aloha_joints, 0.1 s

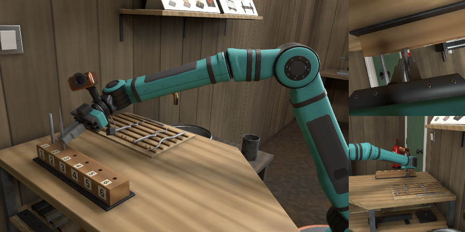R joints -9 24 85 73 56 -97, 943 314 934, 33 85 -41, -93 36 -1, 13. Base. Camera 409 942 1282, 29 -90 -33, -95 -32 4
[-0.153, 0.415, 1.485, 1.272, 0.970, -1.701, 0.12, 0.000, 0.000, 0.000]

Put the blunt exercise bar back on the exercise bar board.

[-0.149, 0.411, 1.488, 1.270, 0.974, -1.701, 0.12, 0.000, 0.000, 0.001]
